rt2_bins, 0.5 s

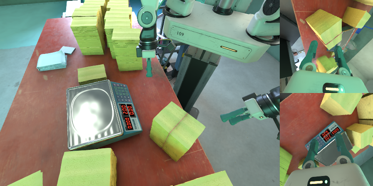R 356 -151 299, 25 24 -94, 83 44 34, 45. L 408 176 290, 30 -51 -80, 49 -64 59, 45. Camera 743 24 708, -52 -29 -80, -51 86 2

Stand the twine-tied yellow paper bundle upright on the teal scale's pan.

0 126 152 102 148 127 71 96 132 140 111 94 124 161 96
